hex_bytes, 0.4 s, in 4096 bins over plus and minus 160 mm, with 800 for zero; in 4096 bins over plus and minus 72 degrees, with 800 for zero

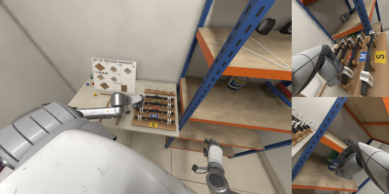R 372 670 152, 23 87 44, 41 -49 76, 26, tips 15 30 134, 25 71 135, 6 72 136, -11 72 131. L -41 645 428, 14 98 11, -79 18 -58, 0, tips 22 -48 87, 19 -51 134, 7 -47 80, -10 -43 71. Base. Head 33 51. Camera 1592, 0 78 63, 100 0 0

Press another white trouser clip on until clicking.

7FD7FF7FF800800800C09800800800800800800800800800800800800809833922800800800FFF800800800800800800800800800800800800800800800800800
